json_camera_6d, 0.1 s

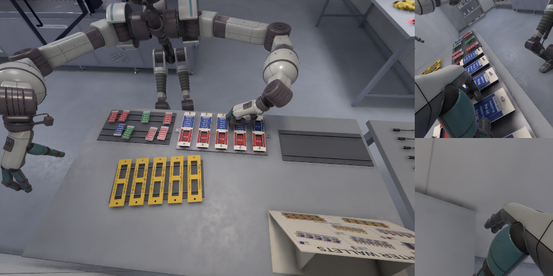R -578 113 673, 3 56 83, -44 75 -50, 119, tips 21 -14 152, 30 130 154, 6 130 155. L 160 -66 930, 2 57 82, 100 4 -6, 22, tips 24 -28 133, 25 -88 135, 9 -54 92. Base. Camera 761, -3 -57 -82
{"right": {"position": [-0.578, 0.113, 0.673], "rotation": [0.899, 0.347, -0.266, -0.436, 0.750, -0.498], "gripper": 0.119, "thumb": [0.021, -0.014, 0.152], "index": [0.030, 0.130, 0.154], "middle": [0.006, 0.130, 0.155]}, "left": {"position": [0.160, -0.066, 0.930], "rotation": [0.068, -0.821, 0.567, 0.997, 0.043, -0.058], "gripper": 0.022, "thumb": [0.024, -0.028, 0.133], "index": [0.025, -0.088, 0.135], "middle": [0.009, -0.054, 0.092]}, "base": [0.000, 0.000, 0.000]}

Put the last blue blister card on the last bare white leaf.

{"right": {"position": [-0.577, 0.113, 0.673], "rotation": [0.899, 0.346, -0.266, -0.436, 0.750, -0.498], "gripper": 0.119, "thumb": [0.021, -0.014, 0.152], "index": [0.030, 0.130, 0.154], "middle": [0.006, 0.130, 0.155]}, "left": {"position": [0.157, -0.073, 0.919], "rotation": [0.068, -0.821, 0.567, 0.997, 0.043, -0.058], "gripper": 0.022, "thumb": [0.024, -0.028, 0.133], "index": [0.025, -0.087, 0.135], "middle": [0.009, -0.054, 0.092]}, "base": [0.000, 0.000, 0.000]}
